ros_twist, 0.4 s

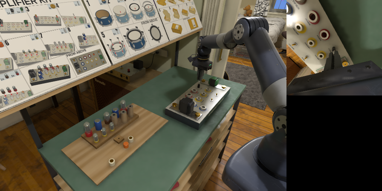R 632 -238 117, -1 0 -100, 100 4 -1, 5. Base. Camera -27 611 647, 71 -46 -54, -56 -83 -2

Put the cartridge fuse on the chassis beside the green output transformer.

twist: {linear: {x: -0.006, y: 0.001, z: -0.018}, angular: {x: 0.00, y: 0.00, z: 0.00}}
gripper: {position: 0.000}
cmd_vel: {linear: {x: 0.000, y: 0.000}, angular: {z: 0.000}}
